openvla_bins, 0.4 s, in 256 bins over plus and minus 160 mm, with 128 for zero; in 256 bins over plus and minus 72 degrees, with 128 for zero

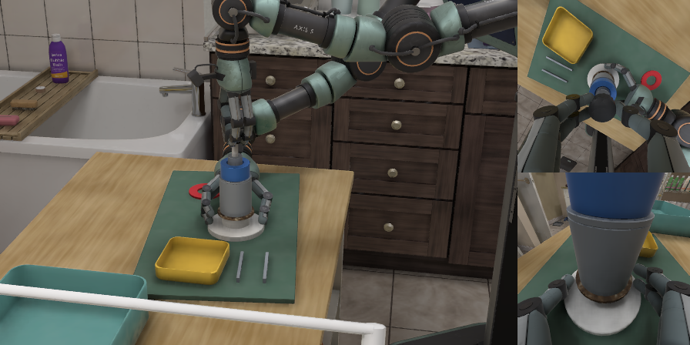R -44 82 1540, 0 75 -66, -99 -7 -8, 84, tips 0 -51 146, 12 49 147, -12 50 147. L -45 -70 1467, 0 91 42, -37 -39 84, 26, tips 0 21 144, 12 -21 146, -12 -23 146. Base. Camera 757, 0 -91 -42

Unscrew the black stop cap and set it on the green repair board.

128 128 128 128 128 128 140 128 128 128 128 128 128 128 127 128 127 128 127 128 48 91 24 128 128 128 128 128 128 128 128 128 128 128 128
